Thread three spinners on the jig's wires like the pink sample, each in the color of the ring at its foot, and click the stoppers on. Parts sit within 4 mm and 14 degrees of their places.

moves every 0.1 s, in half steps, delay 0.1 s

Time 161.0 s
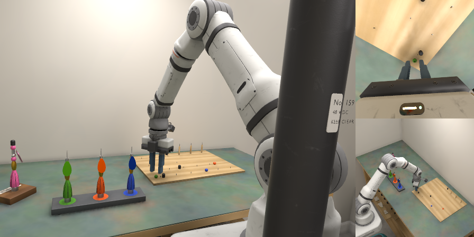C509 R488586472499600501590501457024e522463413

R500502500
R500512500
R500520500
R500522500
R500518500
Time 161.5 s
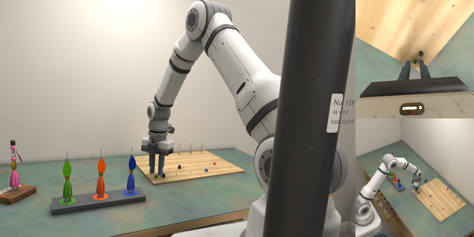C509 R488588472500600501590501457024e521464414

R500512498
R500508498
hold
hold
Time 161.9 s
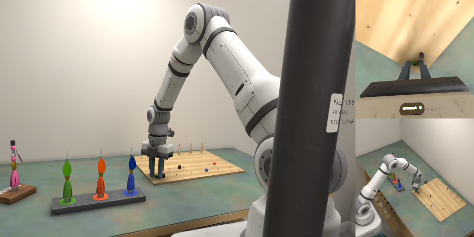C509 R488591472499600501590501457024e521466416

R500500500500500500476
hold
hold
hold
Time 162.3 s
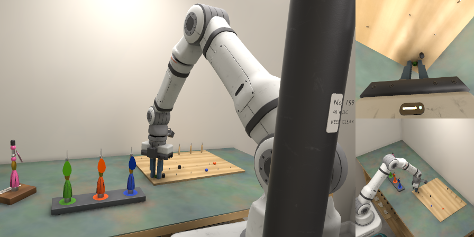C509 R488592472500600501590501457014e520466416

hold
hold
R500478500
R496454496
R484430482500496500500
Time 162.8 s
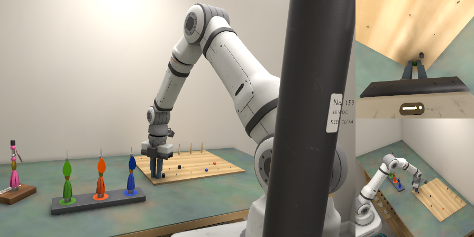C509 R488590472500600501590501457013e521465415

R470420466500492500500
R453424451500486500500
R441436441500480500500
R433446433500478500500
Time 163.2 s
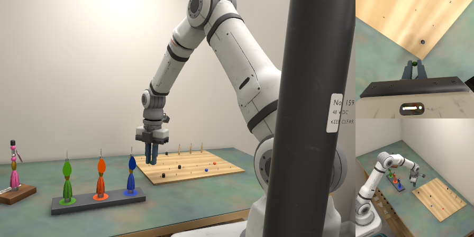C509 R482575466499600501593501462013e522457405

R431452429498478500500
R429454429498476500500
R429456429500476500500
R429456429500478500500
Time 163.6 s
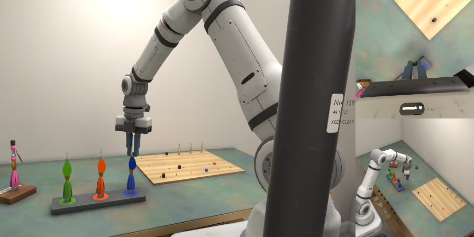C509 R467564451500600501598501478013e518451395

R431456429500478500500
R431456429498476500500
R431456429498476500500
R429456429500478500500
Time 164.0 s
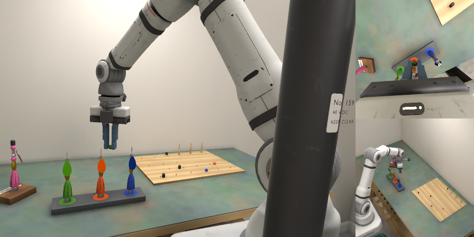C509 R452555436500600501600500495013e515449385

R429458429500480502500
R429468429500484502500
R435482433498490500500
R455506455
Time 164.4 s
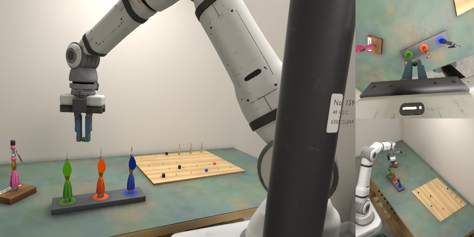C509 R437546421499600501600501510013e510449378

R478526478
R494524494
hold
hold
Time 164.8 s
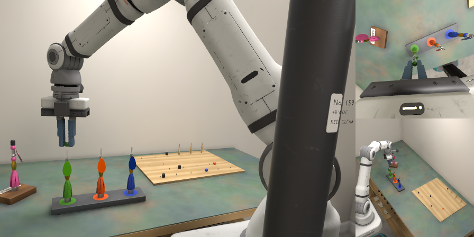C509 R430549415500600500599500511013e506451377

hold
R500506500
R500512498
R500516498
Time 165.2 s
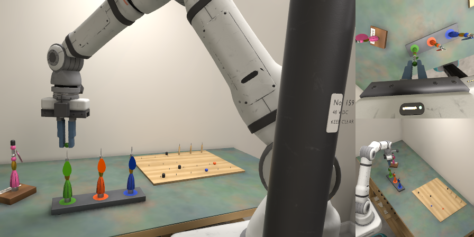C509 R430550414499600500599501511013e506451377

R500516500
R500520500
R500524500
R500520500
